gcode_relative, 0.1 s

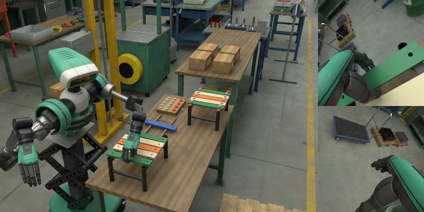R 285 -575 305, 0 1 -100, 70 -71 0, 96, tips 15 -12 123, 21 106 124, 4 106 125, -13 107 122, -28 104 102. L 505 -174 163, -1 -1 -100, -2 100 -1, 43, tips 15 -17 124, 24 -75 125, 6 -75 125, -10 -43 56, -22 -42 51. Base. Camera 1173 -1295 1179, -35 80 -48, 92 39 -2

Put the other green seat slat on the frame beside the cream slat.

T2 G91 G1 X0.3 Y0.3 Z0.7 A0.5 B0.0 C0.0 S48.3
T2 M100 (thumb) 0.0 2.4 0.1
T2 M100 (index) 0.4 -1.4 0.0
T2 M100 (middle) 0.0 -1.4 0.0
T2 M100 (ring) 0.1 1.3 1.2
T2 M100 (little) -0.4 1.0 1.1
